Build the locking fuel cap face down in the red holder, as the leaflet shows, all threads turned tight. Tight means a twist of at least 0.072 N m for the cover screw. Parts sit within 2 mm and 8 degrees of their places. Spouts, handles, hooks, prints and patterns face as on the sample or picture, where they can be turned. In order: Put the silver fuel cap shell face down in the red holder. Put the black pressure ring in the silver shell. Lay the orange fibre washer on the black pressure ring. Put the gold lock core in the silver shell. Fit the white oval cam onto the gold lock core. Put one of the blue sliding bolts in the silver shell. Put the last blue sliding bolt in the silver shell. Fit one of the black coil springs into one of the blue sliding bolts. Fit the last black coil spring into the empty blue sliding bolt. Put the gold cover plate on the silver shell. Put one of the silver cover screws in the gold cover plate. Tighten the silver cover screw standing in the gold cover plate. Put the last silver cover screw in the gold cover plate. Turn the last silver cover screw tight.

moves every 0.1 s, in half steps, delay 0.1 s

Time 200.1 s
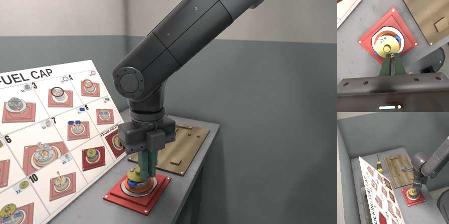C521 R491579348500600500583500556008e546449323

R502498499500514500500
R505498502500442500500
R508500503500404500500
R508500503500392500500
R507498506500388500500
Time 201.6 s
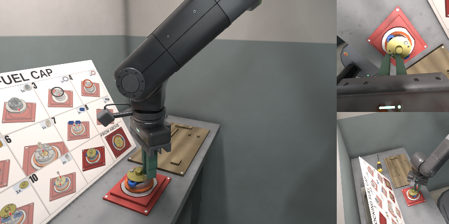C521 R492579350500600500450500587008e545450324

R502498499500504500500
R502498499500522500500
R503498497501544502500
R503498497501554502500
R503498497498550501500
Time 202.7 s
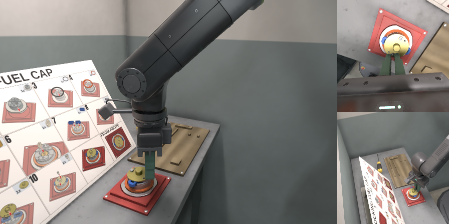C521 R492579350500600500490500599008e546449324

hold
hold
hold
R503500501
R501500502500480500500
R501498504500446500500
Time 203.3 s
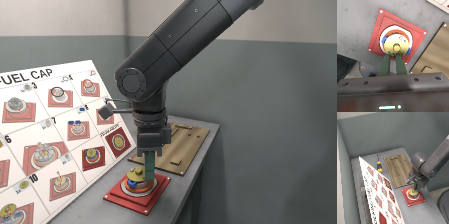C521 R492579350500600500490500599013e546449324

R501498504500436500500
R501498504500454500500
R503500501500476500487
hold
R502498499
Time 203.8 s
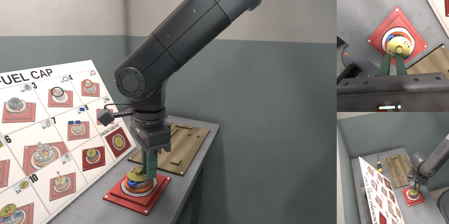C521 R492579350500600500451500587013e545450325

hold
hold
hold
R502498499501512502500
R504498499501536502500
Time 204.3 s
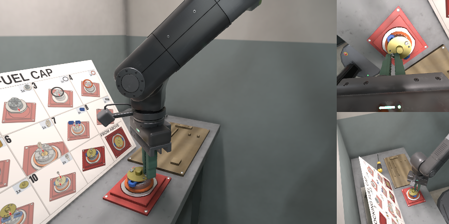C521 R492579350500600500450500587008e545450324

R503498497500550500500
R503498497500554500500
R501498497500542500500
R502498499500520500500
hold
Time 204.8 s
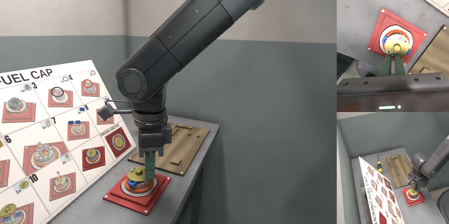C521 R492579350500600501487499599008e546449324

hold
R503498501498500501510
R503498501498500501505
hold
hold
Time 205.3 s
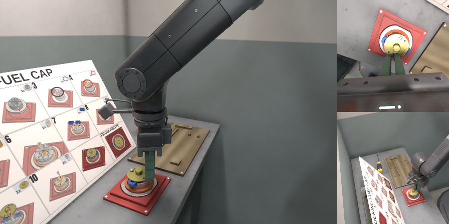C521 R492579350500600500490500599008e546449324

R502496499
R502488499
R502474499
R498458501
R494446502
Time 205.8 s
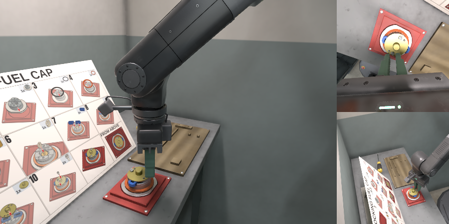C521 R492577350500600500490500599013e547448324

R485440506
R475440508500500500540
R475454508500500500540
R483472507500500500540
R493486503500500500540
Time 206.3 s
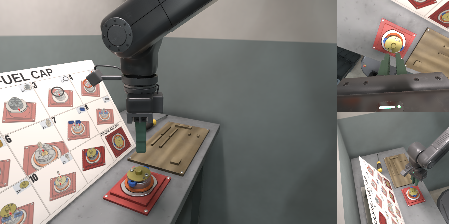C521 R487562351500600500490500599013e553444323

R500494500500500500537
R502498499
hold
hold
hold
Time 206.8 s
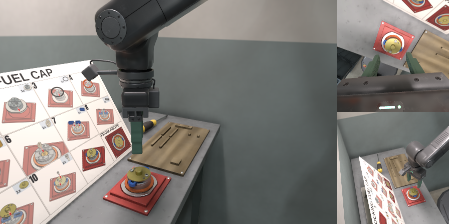C521 R485560352500600500490500599060e552444323

hold
hold
hold
hold
hold
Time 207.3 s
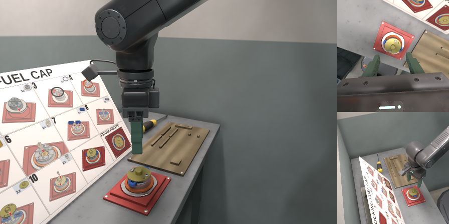C521 R485560352500600500490500599060e552444323

hold
hold
hold
hold
hold
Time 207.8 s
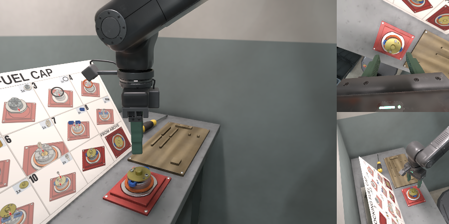C521 R485560352500600500490500599060e552444323

done
